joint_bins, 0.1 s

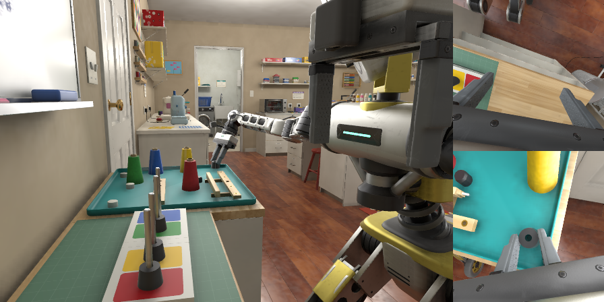R joints 116 116 -98 62 -78 88 -71, 204 -708 44, 49 16 -86, 31 -95 0, 31. L joints 138 57 -101 108 125 -110 55, 340 252 269, 0 0 -100, 0 100 0, 110. Torso joints 226. Base. Camera 535 459 304, -30 -94 -18, -95 31 0

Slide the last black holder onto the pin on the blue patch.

131 129 138 141 122 137 142 1 128 128 128 128 128 128 128 255 127 128 128 128
